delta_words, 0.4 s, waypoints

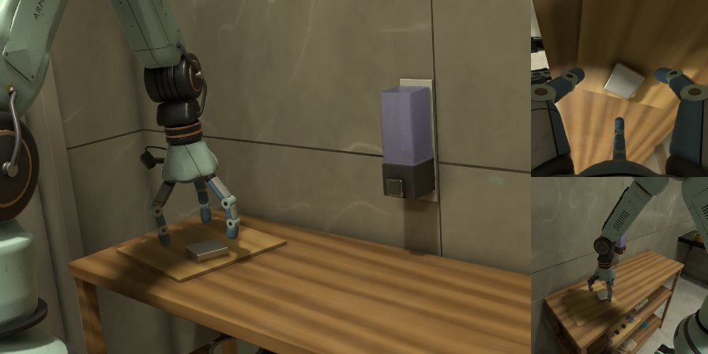R -145 386 1182, 5 100 2, 89 -5 45, 109, tips 0 -62 146, 54 31 146, -55 31 147. Base. Camera 448, -2 25 97, 100 10 0

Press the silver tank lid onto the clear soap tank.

R left 7 down 4 away 3 tipaway 0 open 1t500500500i500500500m500501500 B500499500
